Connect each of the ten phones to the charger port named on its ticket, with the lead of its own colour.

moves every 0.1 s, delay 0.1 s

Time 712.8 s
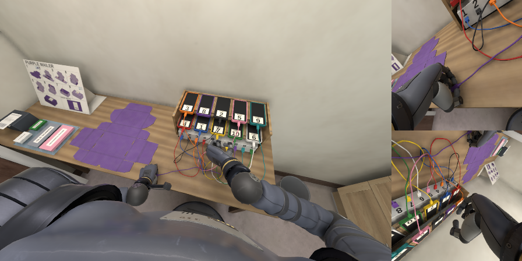C555 R530612314533528590411541520006t517531607i518562608m506544574r490540566l479539560e604615245 L453672298500600507513507401004t517467606i518439608m506456574r490460566l479461559e385597244 E514555

Lt501502500i500501499
Lt501499499i500502498m500500498r500500498l500500498
Lm500500497r500500497l501500497
Lt500497500i500503499m500500497r500500497
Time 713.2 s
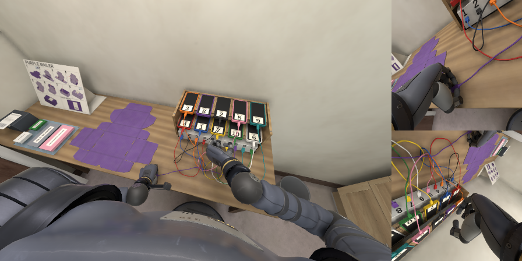C555 R530612314533528590411541520006t517531607i518562608m506544574r490540566l479539560e604615245 L453672298500600507513507401002t517467605i519442607m506456574r490460565l479461559e385597244 E514555

Lm500500497r500500497l501499498
Li501504499m500500497r500500497l500500498
Lm500500497r500500497l500500498
Lm500500497r500500497l500500498
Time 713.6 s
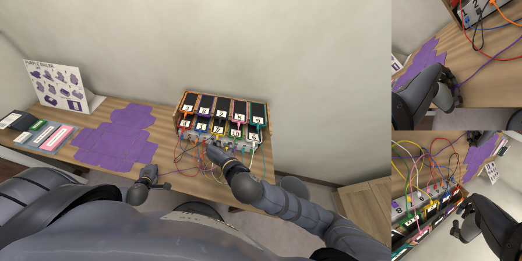C555 R530612314533528590411541520006t517531607i518562608m506544574r490540566l479539560e604615246 L453672298500600507513507401001t517466605i518442608m506456570r490460561l479460556e385597244 E514555

hold
L500499500m500500497r500499498l500499498
L500495500e498497504
L500492500e497496505
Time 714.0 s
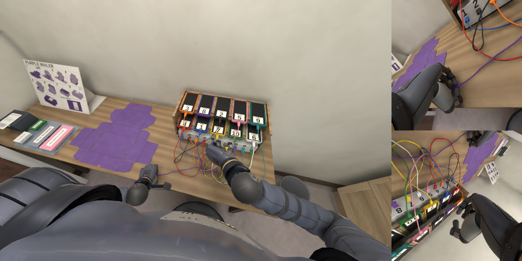C555 R530612314533528590411541520006t517531607i518562608m506544574r490540566l479539560e604615245 L453671298500600507513507401001t517466606i519443608m506456566r490460559l479460553e385597244 E514555

L500490500m500499499r499499499
L500489500
L500489500
L500493500
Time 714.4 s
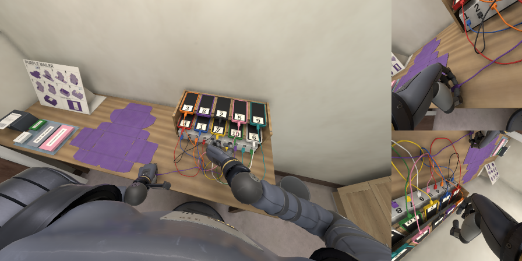C555 R530612314533528590411541520006t517531607i518562608m506544574r490540566l479539560e604615245 L453668298500600507513507401002t517466606i519443608m506455564r490458557l478459552e383595245 E514555

hold
hold
L506495504
L513489508500502500500t501492496i501508496m500500501r500500501l500500501
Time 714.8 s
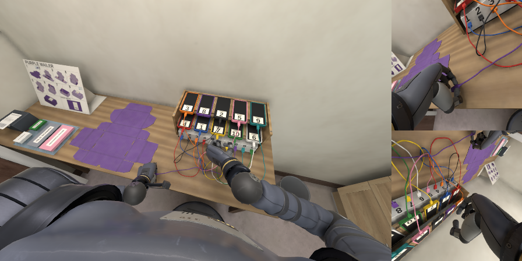C555 R530612314533528590411541520006t517531607i518562608m506544574r490540566l479539560e604615245 L453666298500600507513507401002t517466606i519443608m506455564r490458557l478459552e383594245 E514555

L517483512500508500500t502485492i502514491
L517481514500514499500t503480488i504519487r500499500l500499500
L514481514499518499500m500500499r500499499l500499499
L512483513499519499500t503479487i503520486r500499498
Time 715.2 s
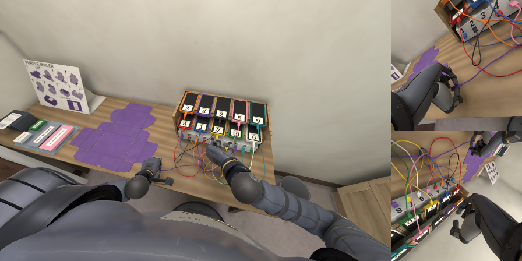C555 R530612314533528590411541520006t517531607i518562608m506544574r490540566l479539560e604615245 L459660302501600507502507400001t517465606i520443608m506455565r490458558l478459553e384596250 E514555

L512483513500519499500m500500498l501500499
L513483513500519499500
L513483512499520499500
L514484512499520499500
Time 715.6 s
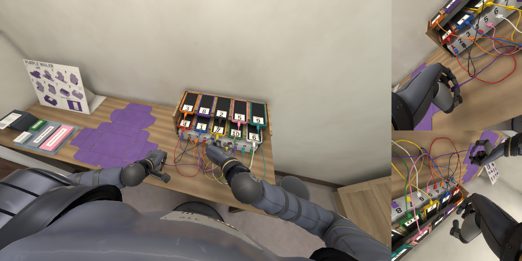C555 R530612314533528590411541520006t517531607i518562608m506544574r490540566l479539560e604615245 L464653307503600505478506403001t517465606i519443609m506455563r490457557l478458552e381589259 E514555

L514484512499519499500
L515484513499519499500
L515484513500519499500
L516484512500519499500
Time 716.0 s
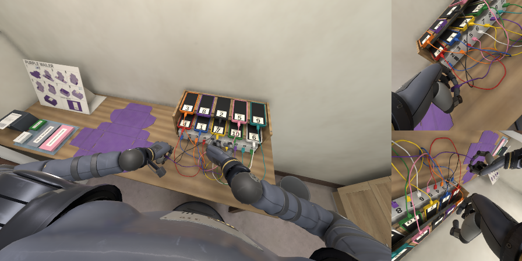C555 R530612314533528590411541520006t517531607i518562608m506544574r490540566l479539560e604615245 L471646313505600502448505415001t516465606i519443609m506455563r490457556l478458551e379583268 E514555

L516484512499520500500
L517485512499520500500
L517485513499519500500
L517485512499519499500
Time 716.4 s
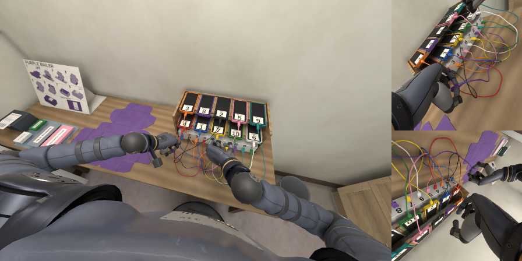C555 R530612314533528590411541520006t517531607i518562608m506544574r490540566l479539560e604615245 L478639318505600500426504433001t516465606i519443609m506455563r490457556l478458551e381581277 E514555

L517485512499520500500
L518486513499520500500
L519487514499519500500
L519488515499519500500
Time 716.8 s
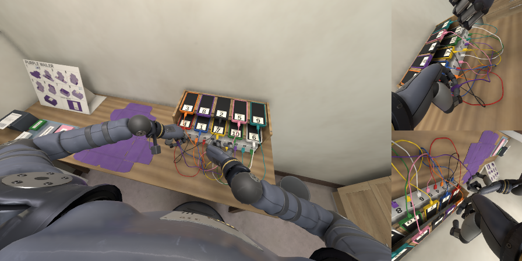C555 R530612314533528590411541520006t517531607i518562608m506544574r490540566l479539560e604615245 L485633324505600497410503457001t516465606i519443609m506455563r490457556l478458551e386582286 E514555

L519489515499519500500
L520490515499520500500
L521491516499520500500
R500500501 L522491518499519500500
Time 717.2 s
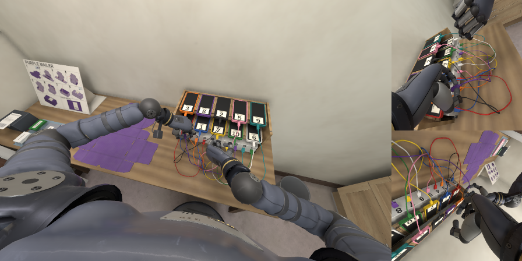C555 R530612314533528590411541520006t517531607i518562608m506544574r490540566l479539560e604615245 L493628330504600495401503484001t516465606i519443609m506455563r490457556l478458551e396585297 E514555

R497502507 L524494522499518500500
R493503516 L527498526500518500500
R489504527 L526504529500514501500
R485506536 L522507531500509501500
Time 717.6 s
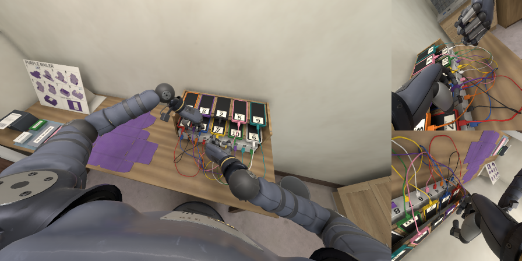C555 R529612317534527590411541520006t517531607i518562608m506544574r490540566l479539560e602615248 L503625340502600493401503511001t516465606i519443609m506455563r490457556l478458551e411588309 E514555

R482507541501500499500 L515508528500504500500
R481508542 L509507524
R481510536 L505507520501500500500
R482512530500499500500 L504505517
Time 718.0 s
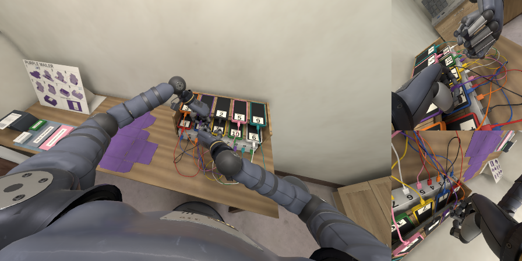C555 R522615331534527590412542521006t517531607i518562608m506544574r490540566l479539560e594615258 L510628350500600492402502520001t516465606i519443609m506455563r490457556l478458551e424588315 E514555

R484514523 L503503510
R486514518 L501501503500500500500
R488512514
R490509511
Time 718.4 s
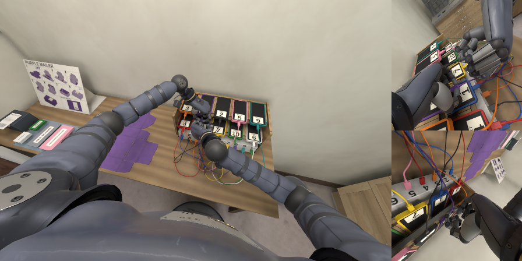C555 R514621345534526590412543521006t517531607i518562608m506544574r490540566l479539560e587615263 L511630356500600492402502520001t516465606i519443609m506455563r490457556l478458551e428588317 E514555

R494506506
hold
hold
hold
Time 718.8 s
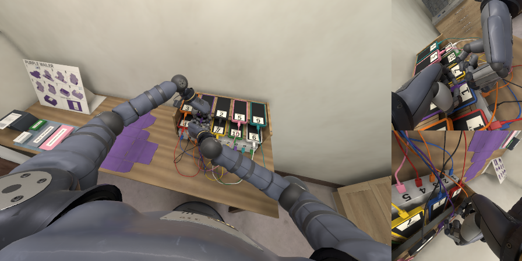C555 R512624348534526590412542520006t517531607i518562608m506544574r490540566l479539560e584615265 L511630356501600492402502520001t516465606i519443609m506455563r490457556l478458551e428588317 E514555

hold
L501499502500499499500
L502499503500498498500
L502500504
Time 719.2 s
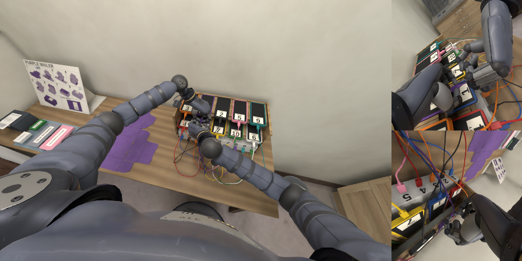C555 R512624348534526590412542520006t517531607i518562608m506544574r490540566l479539560e584615265 L511630356501600492402502519001t516465606i519443609m506455563r490457556l478458551e428588317 E514555

L502500505
R500500504 L502500505
R499501508 L501500504
R498502511 L500500504t505479486l500500499
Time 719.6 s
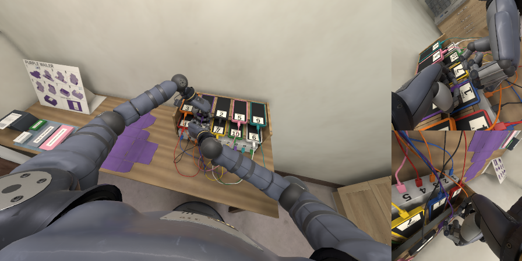C555 R512624348534526590412542520006t517531607i518562608m506544574r490540566l479539560e584615265 L512630358502600492402504518001t516465606i519443609m506455563r490457556l478458551e430588317 E514555

R498503511 L500499504
R499504510 L501499503
R500504509 L501500502501500500500
R500504508 L501500501
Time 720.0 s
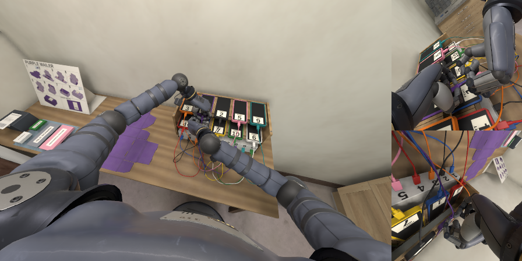C555 R511625353534526590412542521006t517531607i518562608m506544574r490540566l479539560e582614267 L512630360502600492402504518001t519465606i519443608m506455563r490457556l478458551e431588318 E514555

R500503507 L500500501
R500501504
L500500501
hold
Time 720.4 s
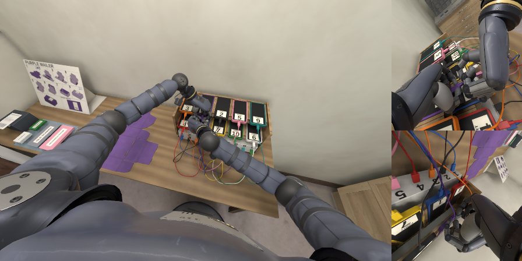C555 R511626356534526590412542520006t517531607i518562608m506544574r490540566l479539560e582614268 L513630360502600493402504518001t519466607i519443608m506455563r490457556l478458551e431588318 E514555

hold
hold
hold
hold
